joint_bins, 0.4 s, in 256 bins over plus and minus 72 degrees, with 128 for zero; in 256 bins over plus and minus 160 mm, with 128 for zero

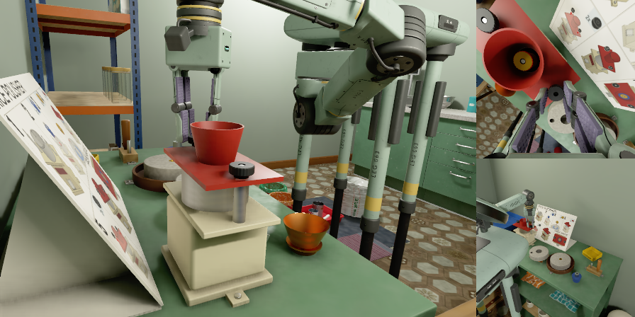R joints -67 117 78 85 63 103 -62, 712 162 1045, 0 0 -100, 60 -80 0, 28. Torso joints 607. Base. Camera 965 589 1135, -60 -76 -26, -79 61 5

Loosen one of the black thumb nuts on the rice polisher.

128 128 128 128 128 128 45 39 129 128 128 128
